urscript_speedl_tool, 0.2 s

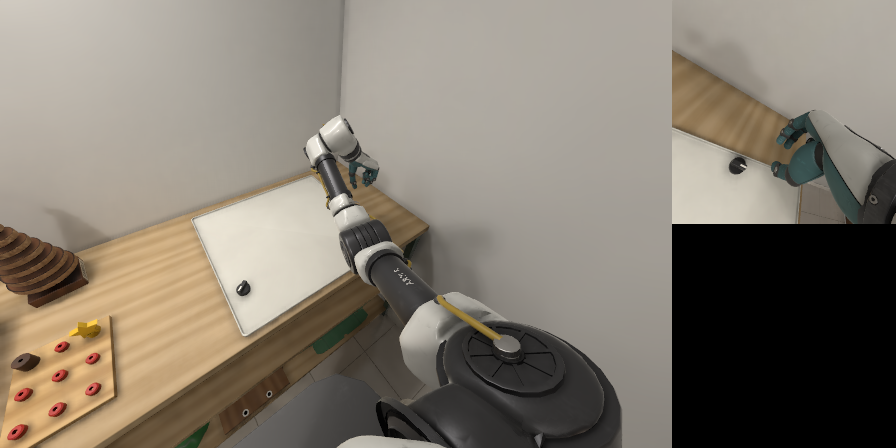R 98 446 652, 0 100 0, 87 0 49, 27, tips 14 26 124, 23 67 125, 6 68 126, -10 40 66, -21 39 60. Base. Head -36 41. Camera 611, 2 70 71, 100 -3 0

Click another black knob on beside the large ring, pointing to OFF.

speedl(in_tool([0.000, 0.000, 0.000, 0.00, 0.00, 0.00]), a=5)
rq_move(184)
set_thumb([0.000, 0.000, 0.000])
set_index([0.000, 0.000, 0.000])
set_middle([0.000, 0.000, 0.000])
set_ring([0.000, 0.000, 0.000])
set_little([0.000, 0.000, 0.000])
set_base([0.003, -0.039, -0.01])
set_head([0.00, 0.00])
